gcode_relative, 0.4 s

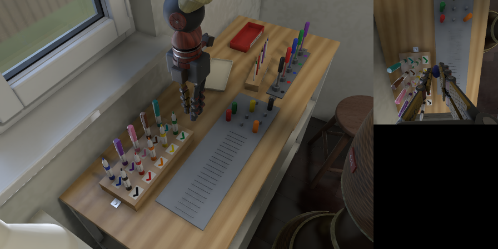R 608 -55 182, -1 0 -100, -94 35 1, 16. Camera 463 476 755, 19 -63 -76, -97 -23 -6

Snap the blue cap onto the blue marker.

G91 G1 X72.9 Y60.7 Z11.6 A0.0 B0.0 C0.0 S0.5
